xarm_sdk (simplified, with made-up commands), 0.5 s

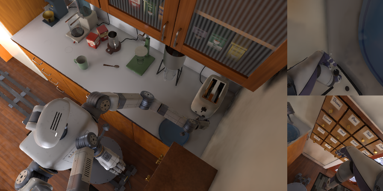R 289 51 345, 0 0 -100, 100 0 0, 96, tips 15 -12 123, 21 106 124, 4 106 125, -13 107 122, -28 104 102. L 582 627 41, -21 80 -56, -95 -4 30, 19, tips 15 -23 124, 15 -70 126, 6 -43 75, -10 -40 66, -22 -39 59. Base. Camera 464 22 1376, -22 36 -91, 83 56 2
right.set_servo_cartesian([289.1, 50.6, 344.5, -180.0, 0.0, 90.0])
right.set_gripper_position(850)
right.move_thumb(14.9, -12.1, 123.1)
right.move_index(21.1, 105.7, 124.2)
right.move_middle(3.9, 106.3, 125.3)
right.move_ring(-12.5, 106.7, 121.6)
right.move_little(-28.2, 104.4, 102.2)
left.set_servo_cartesian([582.5, 627.0, 41.2, 151.8, 50.3, -109.9])
left.set_gripper_position(166)
left.move_thumb(15.0, -23.2, 124.4)
left.move_index(15.0, -70.4, 126.1)
left.move_middle(6.2, -43.5, 74.6)
left.move_ring(-9.7, -40.0, 65.6)
left.move_little(-21.5, -39.3, 59.3)
base.move(0.0, 0.0, 0.0)

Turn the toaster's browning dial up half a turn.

right.set_servo_cartesian([289.4, 50.4, 344.5, -180.0, 0.0, 90.0])
right.move_thumb(14.9, -12.0, 123.1)
left.set_servo_cartesian([584.1, 630.2, 41.1, 196.3, 50.4, -75.1])
left.set_gripper_position(159)
left.move_thumb(15.4, -23.3, 124.5)
left.move_index(15.5, -70.6, 126.0)
left.move_middle(6.1, -43.5, 74.7)
left.move_ring(-9.7, -40.0, 65.7)
left.move_little(-21.4, -39.3, 59.4)
base.move(-0.1, 0.0, 0.0)
